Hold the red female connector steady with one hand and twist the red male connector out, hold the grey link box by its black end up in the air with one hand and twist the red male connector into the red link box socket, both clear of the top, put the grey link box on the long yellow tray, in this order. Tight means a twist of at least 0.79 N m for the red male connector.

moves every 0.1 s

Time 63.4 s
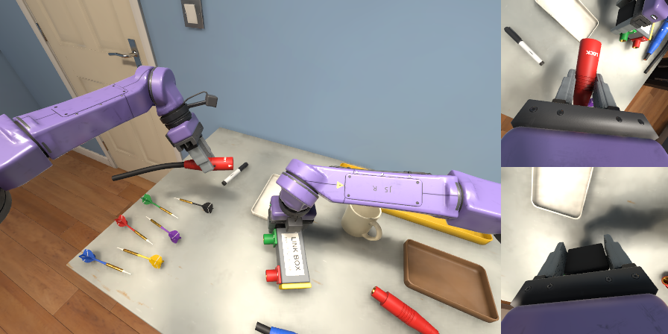C543 R521626327499598518600501501068e601563280 L472593353543589485502482402034e407548280

R501530488486500499500
R501526492489500500500
R501521494491500500500
R501517496495500500500e484517512
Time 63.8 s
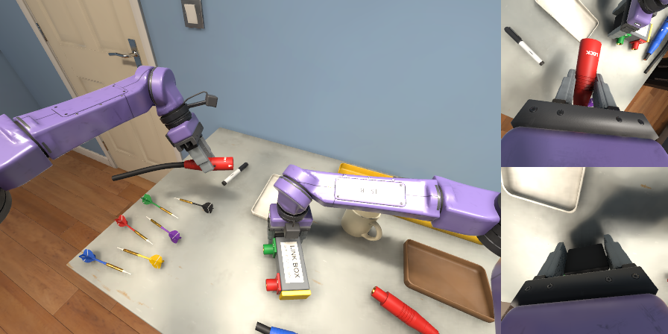C543 R521636324500600502600500500068e599567282 L472593353543589485502482402034e407548280

R501515496498500500510
hold
R501506497
hold
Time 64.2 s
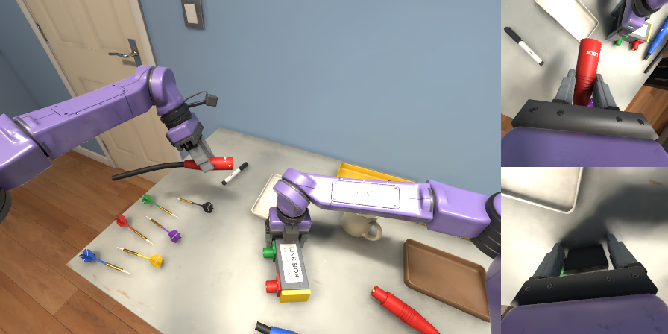C543 R521639323500600500600500500078e598569283 L472593353543589485502482402034e407548280

hold
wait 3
R500500498
R499500497 L509510481
hold
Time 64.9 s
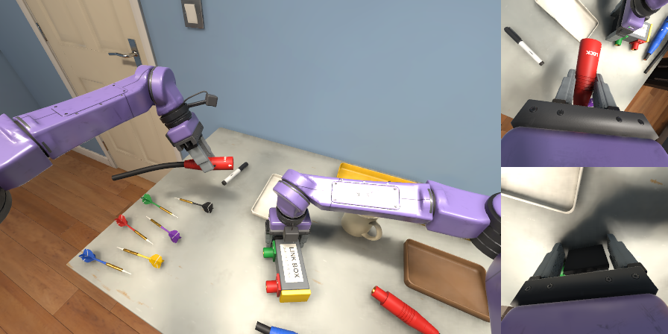C543 R521639323500600500600500500078e598569283 L472593353543589485502482402034e407548280

hold
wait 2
R502501499500497500500
R502502500500495499493
R503502500500495499500
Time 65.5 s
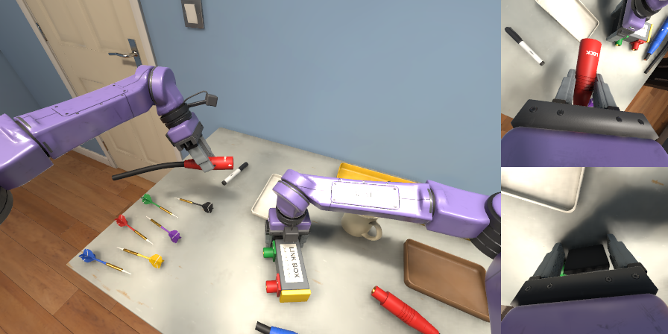C543 R521639323500600500600500502077e598569283 L472593353543589485502482402034e407548280

hold
hold
hold
R501500497
R501500495
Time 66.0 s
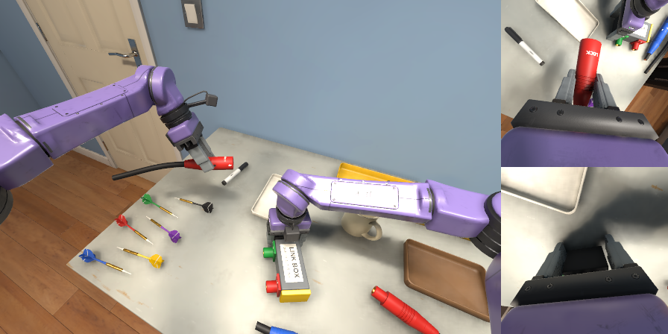C543 R522640324501600500600499505071e598569283 L472593353543589485502482402034e407548280

R501500494
R501501493
hold
hold
